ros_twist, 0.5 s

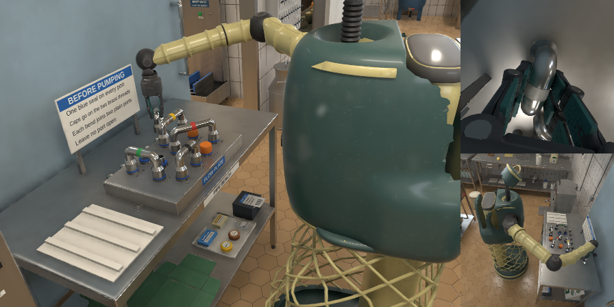R 817 -428 67, -1 0 -100, -93 -37 1, 29. Base. Camera 51 925 750, 27 -81 -51, -96 -28 -6

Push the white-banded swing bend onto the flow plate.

twist: {linear: {x: -0.001, y: 0.000, z: 0.029}, angular: {x: 0.00, y: 0.00, z: 0.00}}
gripper: {position: 0.016}
cmd_vel: {linear: {x: 0.000, y: 0.000}, angular: {z: 0.000}}
